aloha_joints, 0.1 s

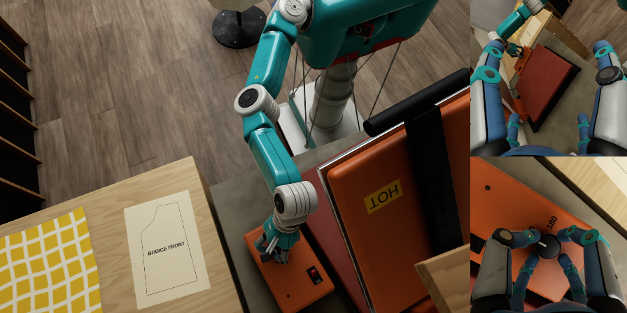R joints 78 57 -38 47 -129 96 3, 629 -547 987, 22 -30 -93, -97 6 -25, 37, tips 0 -23 122, 23 0 122, 0 27 122, -28 0 123. L joints 88 46 -22 90 -61 86 -115, 426 73 1247, -6 -85 -52, -98 14 -12, 126, tips 0 73 123, 73 0 123, 0 -73 123, -73 0 123. Torso joints 360. Camera 731 -589 1838, -40 4 -92, 33 94 -11
[1.535, 0.809, -0.380, 1.569, -1.062, 1.493, -2.014, 1.00, 0.000, 0.073, 0.123, 0.073, 0.000, 0.123, 0.000, -0.073, 0.123, -0.073, 0.000, 0.123, 1.353, 0.988, -0.663, 0.812, -2.254, 1.682, 0.056, 0.29, 0.000, -0.023, 0.122, 0.023, 0.000, 0.122, 0.000, 0.027, 0.122, -0.028, 0.000, 0.123, 0.360]

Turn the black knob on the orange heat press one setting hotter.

[1.535, 0.809, -0.380, 1.569, -1.062, 1.493, -2.014, 1.00, 0.000, 0.073, 0.123, 0.073, 0.000, 0.123, 0.000, -0.073, 0.123, -0.073, 0.000, 0.123, 1.354, 0.989, -0.663, 0.810, -2.252, 1.682, 0.051, 0.34, 0.000, -0.028, 0.123, 0.027, 0.000, 0.123, 0.000, 0.028, 0.123, -0.028, 0.000, 0.123, 0.360]
